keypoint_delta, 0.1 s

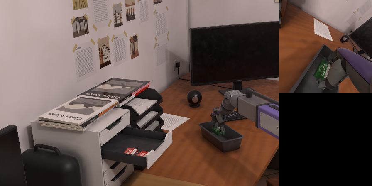R 346 799 1771, 0 100 0, -33 0 94, 31, tips 16 11 122, 15 80 123, 7 33 70, -8 29 64, -17 31 56. Camera 846, -2 31 95, 100 6 0

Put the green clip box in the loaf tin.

R499535500498499513508500484t501515497i502482498m500500500r500500499l501500501
